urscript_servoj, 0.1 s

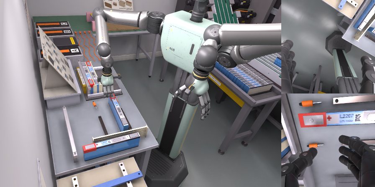R joints 86 66 -111 123 -71 -15 80, 377 -322 158, -1 -2 -100, 42 91 -2, 42, tips 0 -31 145, 23 29 147, 0 29 147, -23 29 147. L joints 151 44 -131 125 -72 37 -109, 423 246 467, 0 0 -100, 0 -100 0, 126, tips 0 76 145, 23 -74 147, 0 -74 147, -23 -74 147. Torso joints 925. Base. Camera 1116 483 1039, -64 -46 -62, -66 75 12
servoj([1.5031, 1.1503, -1.9336, 2.1553, -1.2438, -0.2565, 1.3995]) # right
rq_move(170) # right
set_thumb([0.000, -0.031, 0.145]) # right
set_index([0.023, 0.029, 0.147]) # right
set_middle([0.000, 0.029, 0.147]) # right
set_ring([-0.023, 0.029, 0.147]) # right
servoj([2.6394, 0.7640, -2.2899, 2.1812, -1.2573, 0.6399, -1.8972]) # left
rq_move(0) # left
set_thumb([0.000, 0.076, 0.145]) # left
set_index([0.023, -0.074, 0.147]) # left
set_middle([0.000, -0.074, 0.147]) # left
set_ring([-0.023, -0.074, 0.147]) # left
set_torso([0.925])
set_base([0.000, 0.000, 0.0000])

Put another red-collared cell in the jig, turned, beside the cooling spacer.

servoj([1.4889, 0.9614, -1.8922, 2.0753, -1.2726, -0.2335, 1.5197]) # right
rq_move(169) # right
set_thumb([0.000, -0.030, 0.145]) # right
set_ring([-0.023, 0.029, 0.146]) # right
servoj([2.6399, 0.7656, -2.2902, 2.1818, -1.2573, 0.6402, -1.8975]) # left
set_base([0.000, 0.000, -0.0001])
